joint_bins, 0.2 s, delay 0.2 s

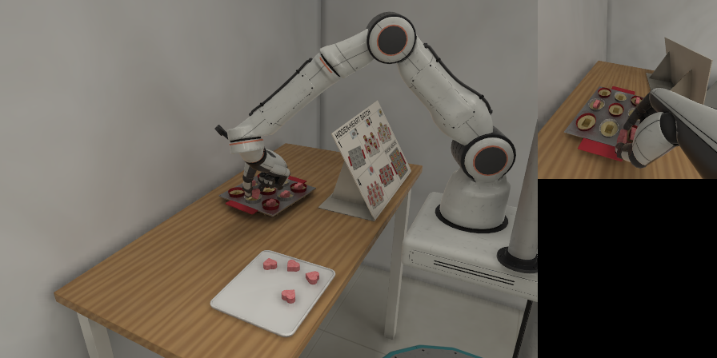R joints -24 35 96 -69 80 140, 667 73 967, 39 -10 -92, -26 -97 0, 17, tips 21 37 177, 22 90 178, 10 62 97, -14 58 87, -31 57 78. Torso joints 581. Base. Camera -13 1084 1558, 48 -77 -42, -86 -51 -4

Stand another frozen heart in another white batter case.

132 129 134 114 117 145 5 128 128 128 128 128 128 128 128 128 128 128 128 128 128 128 128 128 128 128
